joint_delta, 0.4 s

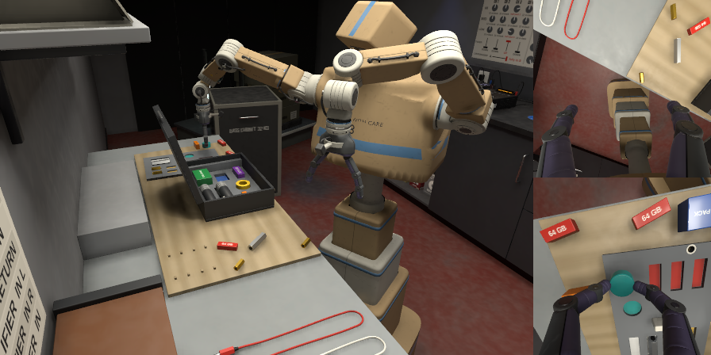R joints -43 126 -80 76 44 35 79, 106 -736 71, -1 0 -100, 67 74 -1, 30, tips 0 -24 146, 0 23 146. L joints 132 -6 -119 76 -67 48 -99, 406 59 228, 0 0 -100, 0 -100 0, 126, tips 0 75 146, 0 -74 147. Torso joints 509. Base. Camera 1200 458 686, -71 -55 -45, -61 79 -1

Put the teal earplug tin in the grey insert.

R430453609300539593330485t500512496i500482494 L500501501501500500501500 B500500500
